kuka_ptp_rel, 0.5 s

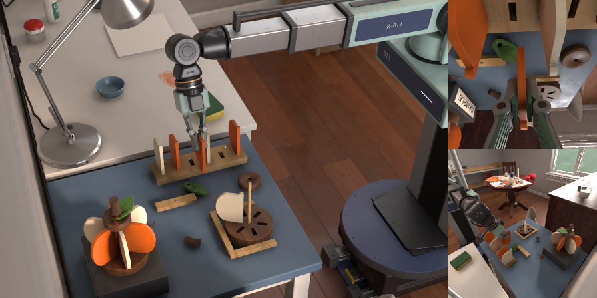R joints -1 93 126 134 25 -93 -88, 767 108 120, -1 42 -91, -100 0 0, 7. Torso joints 615. Base. Camera 1128 1289 1217, -25 -70 -67, -94 34 -1

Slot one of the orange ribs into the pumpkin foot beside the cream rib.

PTP_REL {A1 -8.42, A2 -0.59, A3 -11.5, A4 -11.7, A5 0.02, A6 4.26, A7 7.30}
GRIP(0.0)
